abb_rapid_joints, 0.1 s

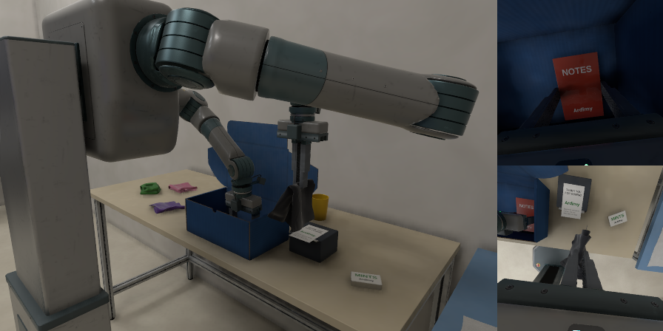R joints 70 51 -75 136 80 -99 83, 431 -227 283, 0 0 -100, -1 -100 0, 9. L joints 75 12 -124 101 59 -59 -77, 482 24 18, 9 0 -100, 0 -100 0, 90. Torso joints 877. Base. Camera -291 -709 528, 71 66 -23, 68 -73 0
T_ROB_R: MoveAbsJ [70.1,50.8,-75.1,135.7,80.4,-98.5,82.9], vmax, fine, tool0;
T_ROB_R: g_MoveTo 9.3;
T_ROB_L: MoveAbsJ [75.2,12.3,-124.0,100.9,59.3,-59.2,-76.8], vmax, fine, tool0;
T_ROB_L: g_MoveTo 89.6;
Set_torso [877.2];
Set_base [0.0,0.0,0.0];

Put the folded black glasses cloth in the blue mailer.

T_ROB_R: g_MoveTo 5.5;
T_ROB_L: MoveAbsJ [75.3,12.3,-124.0,100.9,59.5,-59.3,-76.9], vmax, fine, tool0;
T_ROB_L: g_MoveTo 101.6;
Set_base [-0.2,0.0,0.0];
